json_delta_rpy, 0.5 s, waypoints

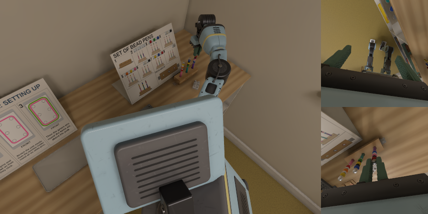R -14 -857 939, 1 0 -100, -87 -49 -1, 12. L 340 135 1044, 0 0 -100, 0 -100 0, 110. Base. Camera 217 66 1741, -4 -55 -83, -100 -5 8

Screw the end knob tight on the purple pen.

{"right": {"position": {"x": 0.2, "y": 0.0, "z": 0.0}, "rotation": {"roll": 0.0, "pitch": -0.1, "yaw": 14.9}, "grip": 0.20}, "left": {"position": {"x": 0.0, "y": 0.1, "z": 0.0}}}
